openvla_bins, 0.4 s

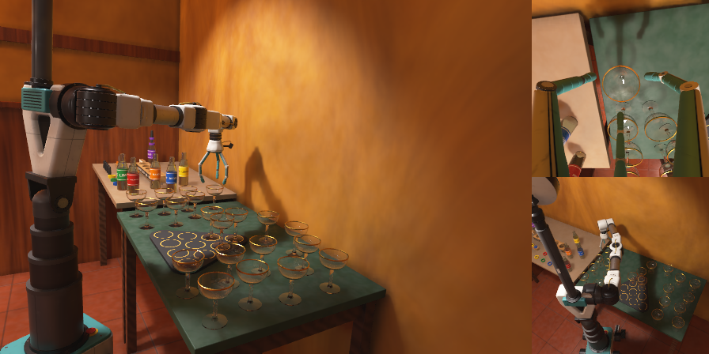R -254 14 1752, -5 96 26, -7 26 -96, 103, tips 0 -58 199, 50 29 200, -50 29 199. Base. Camera 534, 7 -98 -20

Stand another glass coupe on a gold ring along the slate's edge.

127 150 133 128 128 128 152 128 128 128 128 128 128 128 128 128 128 128 128
